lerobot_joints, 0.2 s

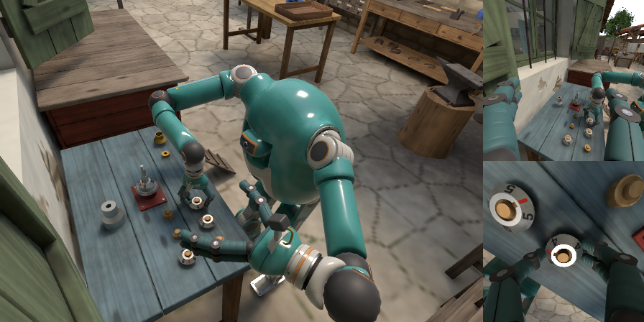R joints 91 36 -73 112 -100 89 -40, 372 -6 24, 0 1 -100, 71 -70 0, 53, tips 0 -35 146, 12 34 147, -12 35 146. L joints 53 65 30 83 -54 90 -123, 471 359 452, 35 -93 -7, -93 -36 2, 126, tips 0 75 145, 12 -74 147, -12 -74 147. Torso joints 451. Base. Camera 612 625 852, -41 -61 -68, -86 51 6
{"right_j1.pos": 90.8, "right_j2.pos": 36.1, "right_j3.pos": -73.4, "right_j4.pos": 112.5, "right_j5.pos": -100.3, "right_j6.pos": 88.9, "right_j7.pos": -40.4, "right_grip.pos": 42, "right_thumb_x.pos": 0.0, "right_thumb_y.pos": -35.2, "right_thumb_z.pos": 145.6, "right_index_x.pos": 11.5, "right_index_y.pos": 34.3, "right_index_z.pos": 146.5, "right_middle_x.pos": -11.5, "right_middle_y.pos": 34.7, "right_middle_z.pos": 146.2, "left_j1.pos": 52.9, "left_j2.pos": 64.9, "left_j3.pos": 29.7, "left_j4.pos": 83.0, "left_j5.pos": -53.9, "left_j6.pos": 90.1, "left_j7.pos": -123.2, "left_grip.pos": 100, "left_thumb_x.pos": 0.0, "left_thumb_y.pos": 75.2, "left_thumb_z.pos": 145.4, "left_index_x.pos": 11.5, "left_index_y.pos": -74.1, "left_index_z.pos": 146.5, "left_middle_x.pos": -11.5, "left_middle_y.pos": -74.1, "left_middle_z.pos": 146.5, "t1.pos": 451.1, "forward.pos": 0.0, "left.pos": 0.0, "turn_left.pos": 0.0}

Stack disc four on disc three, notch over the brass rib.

{"right_j1.pos": 91.3, "right_j2.pos": 36.3, "right_j3.pos": -72.8, "right_j4.pos": 112.7, "right_j5.pos": -99.5, "right_j6.pos": 89.4, "right_j7.pos": -40.3, "right_grip.pos": 29, "right_thumb_x.pos": 0.0, "right_thumb_y.pos": -29.7, "right_thumb_z.pos": 144.6, "right_index_x.pos": 11.5, "right_index_y.pos": 30.3, "right_index_z.pos": 145.5, "right_middle_x.pos": -11.5, "right_middle_y.pos": 30.7, "right_middle_z.pos": 146.2, "left_j1.pos": 52.8, "left_j2.pos": 64.9, "left_j3.pos": 29.7, "left_j4.pos": 83.0, "left_j5.pos": -53.9, "left_j6.pos": 90.1, "left_j7.pos": -123.2, "left_grip.pos": 100, "left_thumb_x.pos": 0.0, "left_thumb_y.pos": 75.2, "left_thumb_z.pos": 145.4, "left_index_x.pos": 11.5, "left_index_y.pos": -74.1, "left_index_z.pos": 146.5, "left_middle_x.pos": -11.5, "left_middle_y.pos": -74.1, "left_middle_z.pos": 146.5, "t1.pos": 451.1, "forward.pos": 0.0, "left.pos": 0.0, "turn_left.pos": 0.0}
